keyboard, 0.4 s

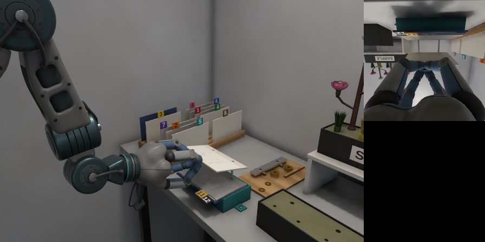R 21 344 603, 81 24 54, -25 -69 68, 3, tips 0 -11 157, 11 0 156, 0 11 157, -11 0 157. Base. Camera 471, -1 37 93, 100 2 0

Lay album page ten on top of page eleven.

> d1 f9 s1 x3 thumb 0 1 -1 ring 0 0 -1
